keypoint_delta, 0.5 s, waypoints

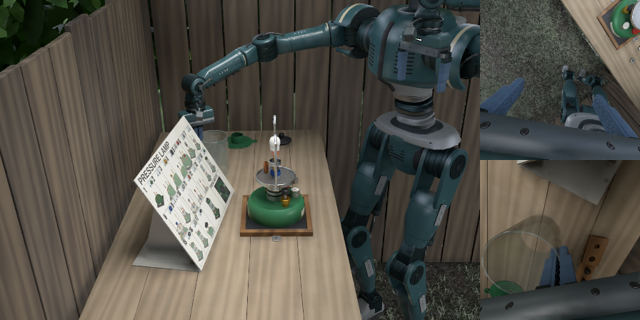R -173 755 1631, 0 100 0, -90 0 -44, 3. L 428 433 1251, 0 100 0, -55 0 84, 110. Base. Camera 881, -2 45 89, 100 4 0

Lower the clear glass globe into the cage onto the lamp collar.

R654380465497500498505500502 L500500500 B500500500
